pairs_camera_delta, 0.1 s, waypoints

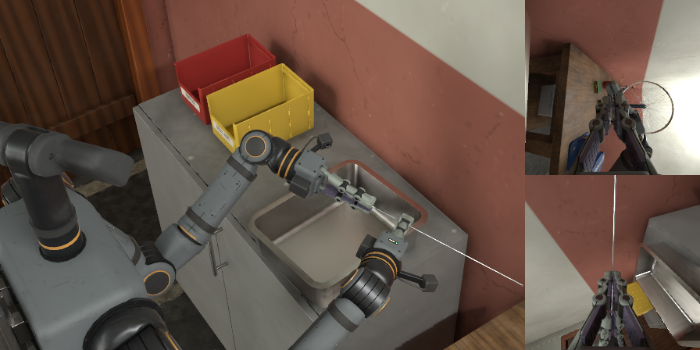R 263 91 1513, 42 -44 79, -27 77 57, 0. L 191 51 1532, 87 46 -20, 10 -56 -82, 6. Camera 1382, -8 -73 -68

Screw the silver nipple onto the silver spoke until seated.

R: position x=+0 y=+0 z=+0 rotation rx=-0.2 ry=+0.0 rz=-0.2 | L: position x=+0 y=+0 z=+0 rotation rx=+23.8 ry=+12.8 rz=-5.8
